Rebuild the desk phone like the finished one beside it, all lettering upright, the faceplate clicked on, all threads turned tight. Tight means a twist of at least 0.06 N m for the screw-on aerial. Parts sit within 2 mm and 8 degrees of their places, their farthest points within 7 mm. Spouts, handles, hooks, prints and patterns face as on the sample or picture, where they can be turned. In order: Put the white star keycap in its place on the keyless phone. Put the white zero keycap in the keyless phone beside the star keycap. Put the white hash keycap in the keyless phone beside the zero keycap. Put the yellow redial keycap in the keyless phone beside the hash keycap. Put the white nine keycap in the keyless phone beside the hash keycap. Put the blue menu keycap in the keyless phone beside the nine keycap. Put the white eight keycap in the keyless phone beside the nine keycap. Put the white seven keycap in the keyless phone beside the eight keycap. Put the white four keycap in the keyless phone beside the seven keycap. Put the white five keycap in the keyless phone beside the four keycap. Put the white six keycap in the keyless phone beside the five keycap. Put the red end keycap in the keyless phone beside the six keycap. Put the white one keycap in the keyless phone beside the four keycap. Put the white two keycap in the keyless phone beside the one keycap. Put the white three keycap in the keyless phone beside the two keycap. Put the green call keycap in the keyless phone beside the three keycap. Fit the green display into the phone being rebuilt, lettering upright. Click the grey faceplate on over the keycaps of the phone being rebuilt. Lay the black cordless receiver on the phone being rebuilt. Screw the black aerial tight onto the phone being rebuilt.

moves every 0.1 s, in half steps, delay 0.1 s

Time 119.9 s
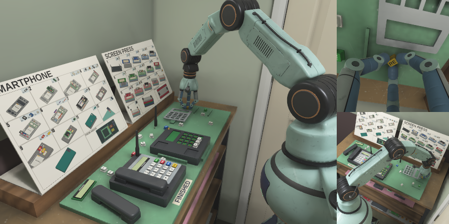C524 R527621546499600501422499563013t500485647i512507647m487508647e560510482

hold
Rt500504499i498498499m502498499
Ri498499500
hold
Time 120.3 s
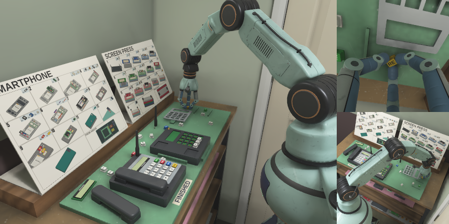C524 R527621546499600501422499563012t500485647i512507646m488507646e560510482

Ri498499499
hold
R500496500
R500482500
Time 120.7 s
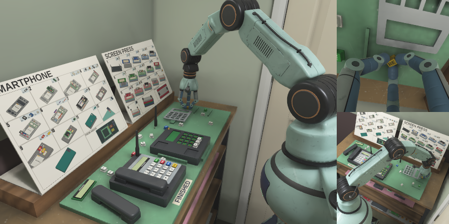C524 R527621546499600501422499563012t500485647i511507646m488508647e560510482

R501466496499504497500
R503462468498526496500
R503466439495550497500
R504474423495562494500
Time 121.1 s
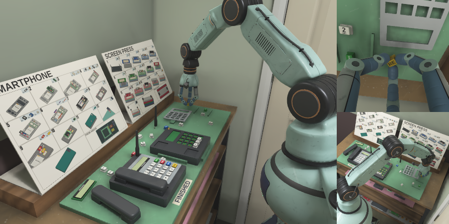C524 R527614542501600500432501573012t500485647i511507646m488508647e561506479

R505482419494566491500
R506484420494568491500
R505486419494568491500
R505486419495568489500
